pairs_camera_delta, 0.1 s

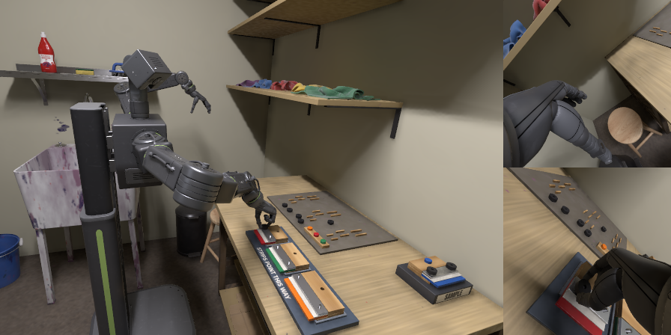R 47 211 984, -6 95 31, 93 -7 37, 10, tips 9 23 104, 13 55 105, 5 37 59, -8 35 53, -18 33 48. L -287 -314 1506, -6 95 31, -92 7 -39, 81, tips 13 10 103, 18 -89 104, 3 -90 105, -11 -90 102, -24 -88 86. Base. Camera 559, 6 -95 -31

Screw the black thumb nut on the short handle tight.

R: position x=+0 y=+0 z=+0 rotation rx=-0.1 ry=+0.1 rz=+0.1 grip=+6 thumb thumb_x=+2 thumb_y=-4 thumb_z=+0 index index_x=-1 index_y=+4 index_z=+0 middle middle_x=+0 middle_y=+0 middle_z=+0 little little_x=+0 little_y=+0 little_z=+0 | L: position x=+0 y=+0 z=+0
